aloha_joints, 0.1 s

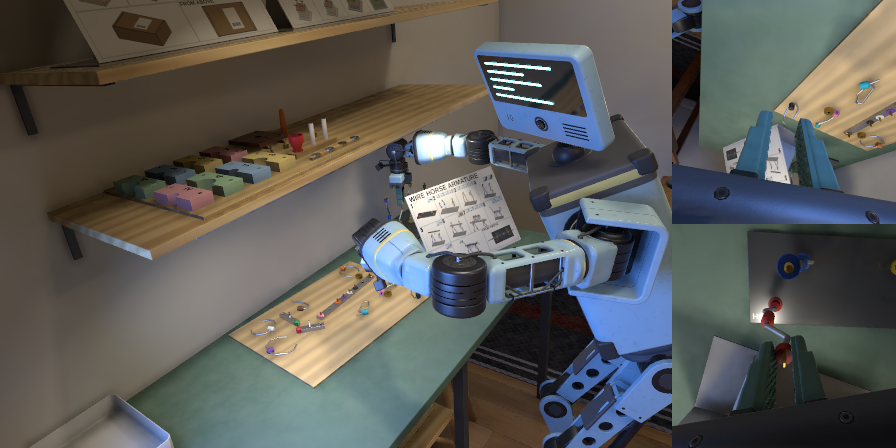R joints 117 44 -103 37 -80 85 -2, 613 -536 180, 1 0 -100, -9 -100 0, 15. L joints 120 43 -99 95 122 -67 125, 504 126 229, -12 -52 -84, 98 -18 -3, 22. Torso joints 439. Base. Camera 245 1266 916, 31 -86 -40, -95 -28 -12
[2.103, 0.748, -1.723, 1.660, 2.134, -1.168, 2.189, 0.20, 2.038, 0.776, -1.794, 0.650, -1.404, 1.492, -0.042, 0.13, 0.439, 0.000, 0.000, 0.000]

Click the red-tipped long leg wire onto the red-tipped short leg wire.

[2.102, 0.748, -1.723, 1.661, 2.134, -1.168, 2.190, 0.20, 2.036, 0.775, -1.790, 0.642, -1.400, 1.492, -0.049, 0.29, 0.439, 0.000, 0.000, 0.000]
